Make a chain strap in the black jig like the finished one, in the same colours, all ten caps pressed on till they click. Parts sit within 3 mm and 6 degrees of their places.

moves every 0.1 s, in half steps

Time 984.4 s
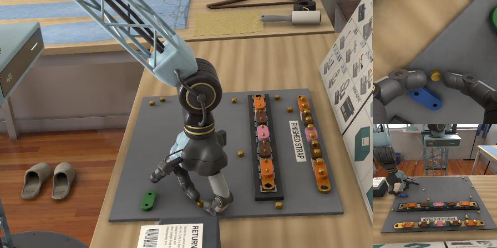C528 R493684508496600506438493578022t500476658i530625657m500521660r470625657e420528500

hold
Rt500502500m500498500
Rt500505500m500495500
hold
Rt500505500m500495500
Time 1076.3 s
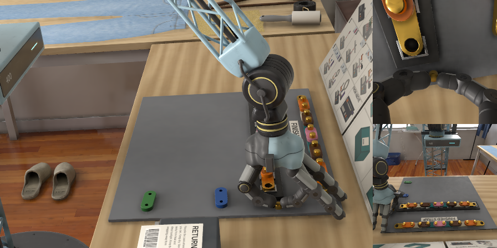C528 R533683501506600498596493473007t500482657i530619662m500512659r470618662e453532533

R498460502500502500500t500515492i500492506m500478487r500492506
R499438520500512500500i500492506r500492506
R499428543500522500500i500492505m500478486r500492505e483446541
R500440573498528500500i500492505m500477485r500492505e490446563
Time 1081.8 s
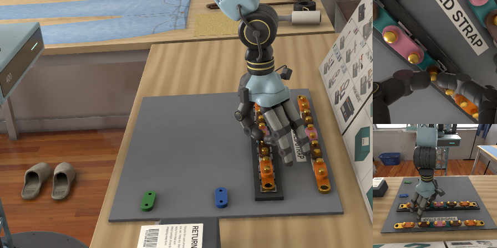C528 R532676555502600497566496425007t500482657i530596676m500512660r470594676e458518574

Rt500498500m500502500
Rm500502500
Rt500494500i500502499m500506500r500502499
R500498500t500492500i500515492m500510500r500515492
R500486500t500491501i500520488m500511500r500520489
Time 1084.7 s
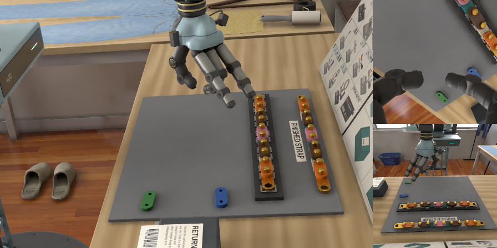C528 R497641558502600497566496425030t500472657i530624657m500525660r470625657e421486578

done
